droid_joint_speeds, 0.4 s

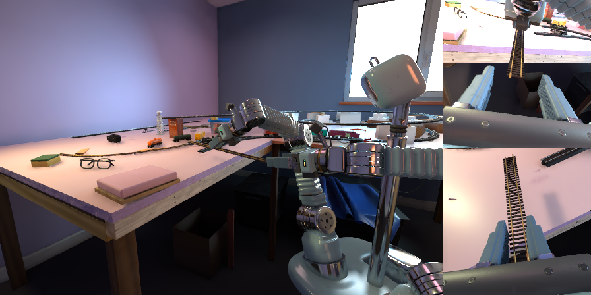R joints 0 -1 25 84 -76 102 -99, 423 -385 991, 24 -79 -57, -96 -29 0, 28. L joints -32 -8 12 114 57 28 107, 339 -109 985, 30 -94 -19, -95 -30 -1, 66. Torso joints 237. Camera 756 407 1162, -40 -89 -21, -91 41 -1

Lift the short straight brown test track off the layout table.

[-0.01, 0.00, 0.01, -0.02, 0.02, -0.03, -0.05, 1.00, -0.04, 0.19, 0.08, -0.11, 0.01, -0.15, 0.03, 0.30, 0.000]
